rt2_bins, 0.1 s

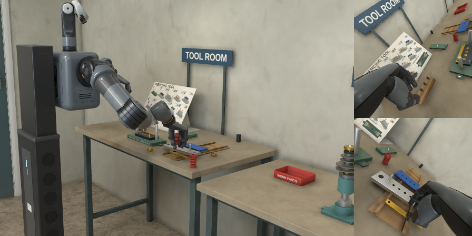R 462 -267 864, 6 -1 -100, 100 0 6, 18, tips 17 30 124, 25 64 125, 6 64 125, -13 40 66. L 570 390 1013, -1 0 -100, -89 46 0, 18, tips 17 -30 123, 25 -64 124, 6 -64 125, -13 -40 67. Base. Camera -764 -1735 1393, 63 75 -20, 77 -64 1

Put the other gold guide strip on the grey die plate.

0 129 128 127 130 127 128 208 128 128 128 128 128 128 128 128 128 128 128 128 128 128 128 128 128 128 208 128 128 128 128 128 128 128 128 128 128 128 128 128 128 128
